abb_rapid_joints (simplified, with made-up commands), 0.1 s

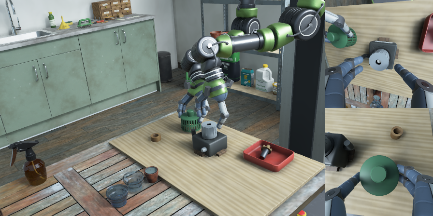R joints 4 -3 87 49 -71 56, 541 -159 827, 51 7 -86, 14 -99 0, 71, tips 0 -44 145, 12 44 147, -12 44 146. L joints -25 31 60 -27 -98 -71, 606 1 895, 1 -22 -98, 9 97 -22, 70, tips 0 44 146, 12 -43 147, -12 -43 147. Torso joints 725. Camera 1341 673 1381, -57 -72 -40, -75 65 -10
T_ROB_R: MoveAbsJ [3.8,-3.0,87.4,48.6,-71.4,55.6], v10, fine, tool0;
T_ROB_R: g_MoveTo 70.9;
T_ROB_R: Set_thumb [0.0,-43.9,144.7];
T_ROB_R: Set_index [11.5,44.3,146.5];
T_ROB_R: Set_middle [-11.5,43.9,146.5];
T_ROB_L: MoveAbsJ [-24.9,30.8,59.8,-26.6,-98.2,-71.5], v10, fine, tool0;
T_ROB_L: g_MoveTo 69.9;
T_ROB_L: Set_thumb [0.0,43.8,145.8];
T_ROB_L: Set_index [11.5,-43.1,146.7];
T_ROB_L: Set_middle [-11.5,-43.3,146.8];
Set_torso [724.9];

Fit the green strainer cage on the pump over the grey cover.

T_ROB_R: MoveAbsJ [1.7,-1.0,92.9,47.2,-79.5,59.2], v300, fine, tool0;
T_ROB_R: g_MoveTo 56.1;
T_ROB_R: Set_thumb [0.0,-6.4,134.8];
T_ROB_R: Set_index [11.5,12.8,140.5];
T_ROB_R: Set_middle [-11.5,12.0,139.6];
T_ROB_L: MoveAbsJ [-24.6,19.0,81.5,-33.2,-97.5,-71.6], v1000, fine, tool0;
T_ROB_L: g_MoveTo 70.4;
T_ROB_L: Set_thumb [0.0,43.7,145.9];
T_ROB_L: Set_index [11.5,-43.2,147.0];
